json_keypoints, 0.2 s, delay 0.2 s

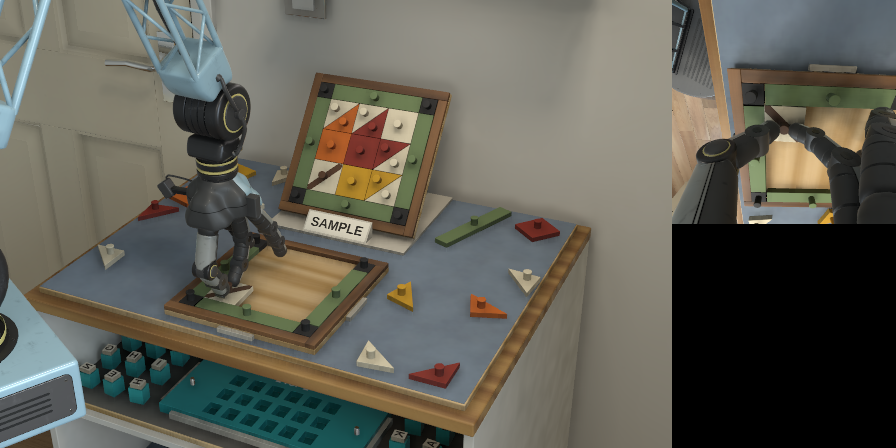R 496 125 56, 1 0 -100, 88 48 1, 10, tips 0 -17 176, 30 110 169, 0 16 178, -30 109 169. Base. Camera -130 -1101 864, 49 73 -47, 82 -57 -2
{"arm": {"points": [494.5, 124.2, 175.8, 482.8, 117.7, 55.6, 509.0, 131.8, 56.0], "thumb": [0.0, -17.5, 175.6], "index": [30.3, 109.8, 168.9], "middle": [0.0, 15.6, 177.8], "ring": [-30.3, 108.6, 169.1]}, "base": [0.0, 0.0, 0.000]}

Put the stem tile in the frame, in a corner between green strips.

{"arm": {"points": [492.2, 124.2, 173.7, 485.0, 119.9, 53.6, 502.6, 129.4, 53.8], "thumb": [0.0, -15.2, 175.0], "index": [30.3, 115.6, 164.3], "middle": [0.0, 12.0, 176.1], "ring": [-30.3, 108.2, 169.3]}, "base": [0.1, 0.0, 0.000]}
